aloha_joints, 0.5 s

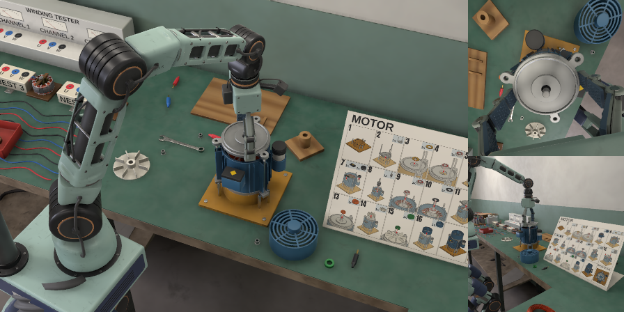R joints 49 16 32 104 -10 62 38, 444 -168 196, 0 0 -100, -78 -62 0, 118. Torso joints 296. Camera -557 -752 1358, 58 36 -73, 51 -86 -2
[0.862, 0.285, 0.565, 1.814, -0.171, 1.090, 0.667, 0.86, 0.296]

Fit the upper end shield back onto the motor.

[0.855, 0.297, 0.559, 1.829, -0.179, 1.064, 0.673, 0.78, 0.296]
